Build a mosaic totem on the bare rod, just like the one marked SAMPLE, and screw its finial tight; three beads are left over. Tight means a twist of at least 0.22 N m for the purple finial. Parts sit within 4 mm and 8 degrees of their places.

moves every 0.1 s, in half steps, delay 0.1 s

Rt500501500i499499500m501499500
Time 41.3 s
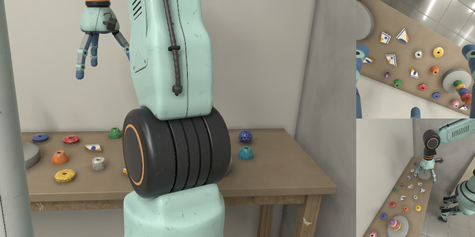C522 R452543451500600501400500499142t500418647i571541647m429541647e491460376

Ri496498501m504498501
Rt500519506i484491505m516491505
Rt500524507i483491505m517491505
Rt500524506i485491504m515491504
Rt500528502i490494501m510494501
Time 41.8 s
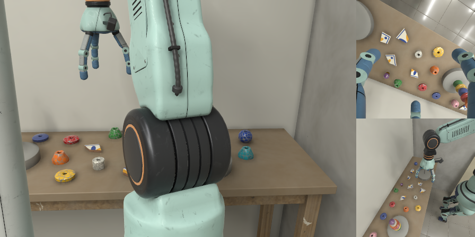C522 R452543451500600501400500499108t500441653i555532652m445532652e491460376

Rt500531498i493496500m507496500
Rt500531495i494497499m506497499
Rt500530491i494497499m506497499
Rt500528488i494497499m506497499
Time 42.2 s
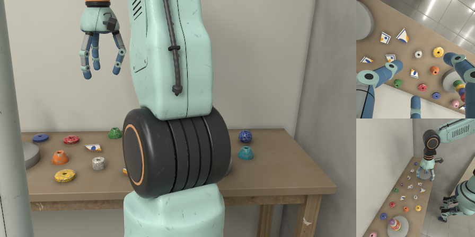C522 R452543451500600501400500499070t500478649i546527651m454527651e491460376

Rt500527486i494497499m506497499
Rt500524482i495497498m505497498
Rt500522480i495497498m505497498
Rt500518481i495497498m505497498
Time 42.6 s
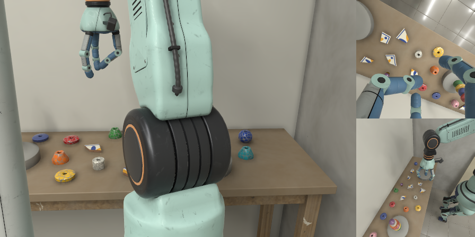C522 R452543451500600501400500499052t500510629i539523649m461523649e491460376

R497516513504494491500t500515484i495497498m505497498
R492538533512484474500t500512482i496497498m504497498
R485560555521472458500t500507489
R478574571526462448500
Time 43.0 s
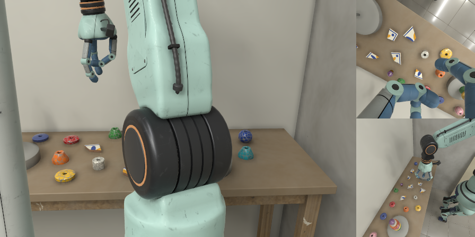C522 R451550458517598510402518488055t500527608i534520647m465520647e485463383

R476582578528458448500t500500497
R476584580530454447500t500500497
R475588584533448449500t500500497
R475588584531446451500t500500496
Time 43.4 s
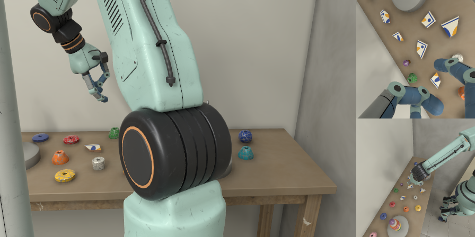C522 R447568477545580540426558466055t500528604i534520647m466520647e468475396

R476592586528444456500t500500496
R476594588525442461500t500500496
R476594588521444468500
R476596586518446473500
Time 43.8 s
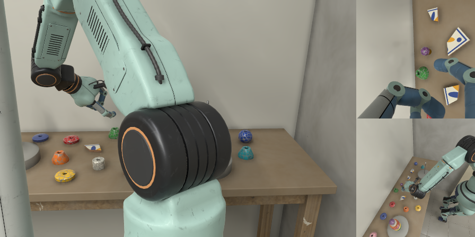C522 R442587498543556571464582456055t500528600i534520647m466520647e457492408

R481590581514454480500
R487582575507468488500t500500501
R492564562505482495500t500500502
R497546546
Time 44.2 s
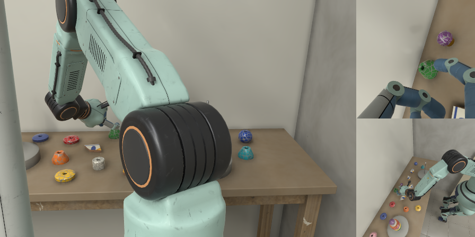C522 R438604514530547583484588455055t500528600i534520647m466520647e455509419

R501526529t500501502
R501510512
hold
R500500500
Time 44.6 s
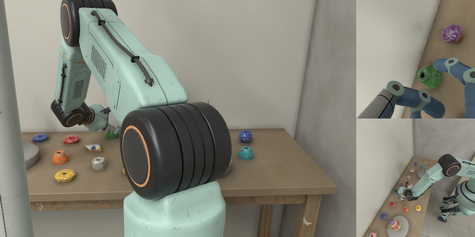C522 R438608518529547583484588456056t500529602i534520647m466520647e455513421

hold
hold
R487500497
R471502493
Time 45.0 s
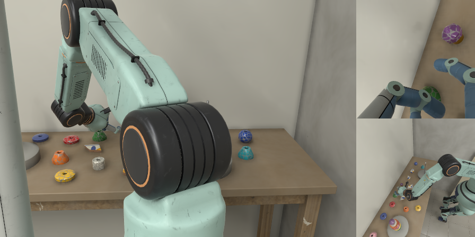C522 R437608518529547583484588456056t500529602i534520647m466520647e454513421

R462504489
R460504487
R463502491500498498500
R473502492
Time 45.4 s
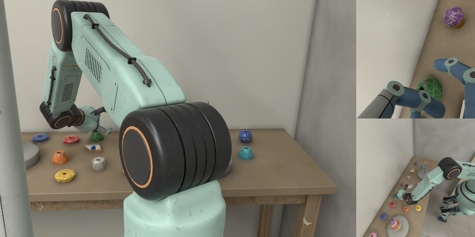C522 R429608515529547583485588456056t500529602i534520647m466520647e450516419

R484502496
hold
hold
R502500500
R502498500500498500500
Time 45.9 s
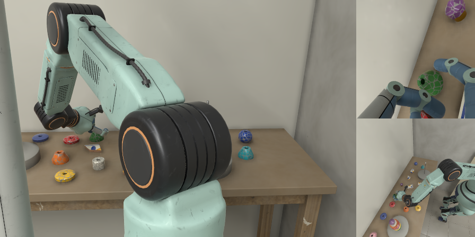C522 R427609515529547584485588455056t500529602i534520647m466520647e449516418

R500494502502486500500
R500488502504470499500
R499486496504458499500
R498488492502452500500
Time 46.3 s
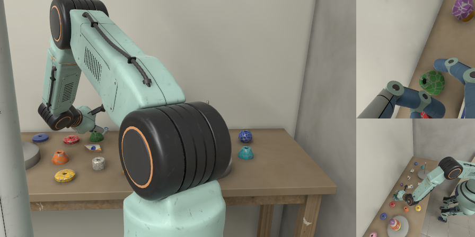C522 R426607515516545588493589456056t500529602i534520647m466520647e453510419

R498496490499454502500
R500504490495460503500
R500516492494472501500
R501522496496484501500
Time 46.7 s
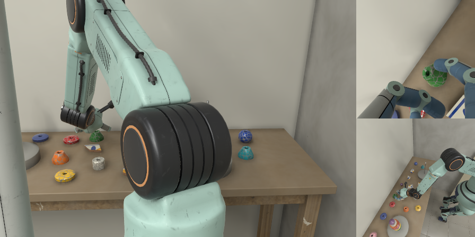C522 R425606513488546588507589454056t500529602i534520647m466520647e461505420

R500516498
hold
hold
hold
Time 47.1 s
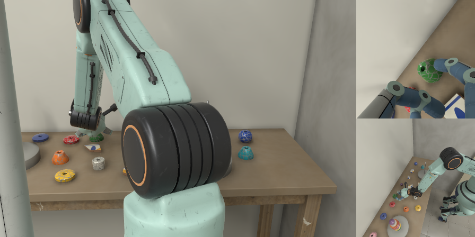C522 R425609513483547587508588454056t500529602i534520647m466520647e462506421

R497510513
R494520526
R492528535
R492530535
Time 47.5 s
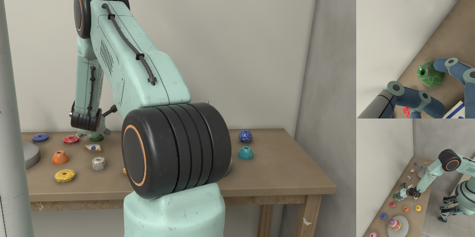C522 R424613518484547587508588453056t500529602i534520647m466520647e461511423

R494524526502500500500
R498516517
R500510508
hold
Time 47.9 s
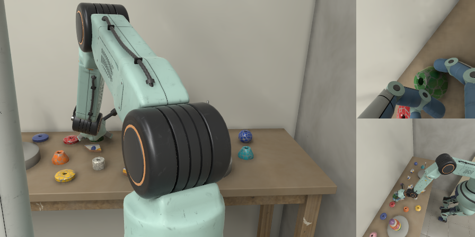C522 R423617522484547587509588454056t500529602i534520647m466520647e460517426

R498500500
hold
hold
R500504500
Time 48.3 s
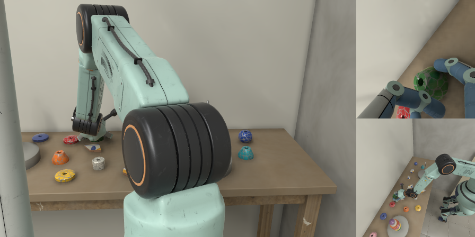C522 R423617522484547587509588454056t500529602i534520647m466520647e460517426

R500510500
R500514500
R500514498
R500512498500498500500
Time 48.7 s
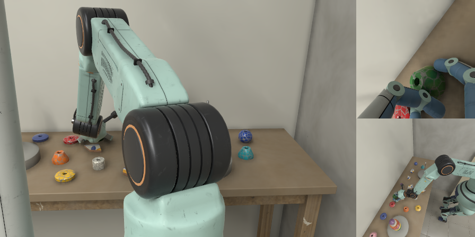C522 R423619522484546587509589454055t500529602i534519647m466518646e460519426

R500512498i500501500m500503500
Ri499504500m499506500
R500508500i499508501m499510501
Ri499511501m499514501
